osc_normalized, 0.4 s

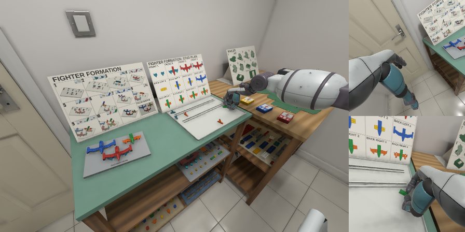R 660 -729 3, 9 22 -97, 91 -42 -1, 1, tips 24 41 133, 27 71 136, 9 54 81. L 541 346 244, 0 0 -100, -100 0 0, 119, tips 22 14 152, 30 -130 154, 6 -130 154. Base. Head -34 36. Camera 250 -49 449, 68 -45 -58, -55 -83 0

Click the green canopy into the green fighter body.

[-0.074, 0.001, 0.001, 0.000, 0.000, 0.000, 1.00, 0.000, 0.000, 0.000, 0.000, 0.000, 0.000, 0.000, 0.008, -0.006, 0.000, 0.000, 0.000, 0.000, 0.000, 0.000, -1.00, 0.000, 0.000, 0.000, 0.000, 0.000, 0.000, 0.000, 0.000, 0.000, 0.000, 0.000, 0.000, 0.000, 0.000]
